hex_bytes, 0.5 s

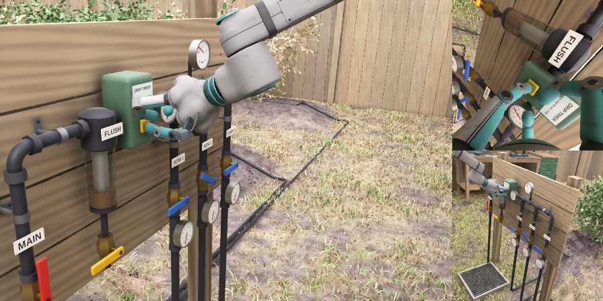R -154 261 910, -74 51 44, -44 -86 26, 19, tips 0 0 179, 25 15 132, -25 14 132. Camera 1242, 1 32 95, 100 -3 0

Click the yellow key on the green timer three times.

7EB78A724800800800E59800800800800800800800800800
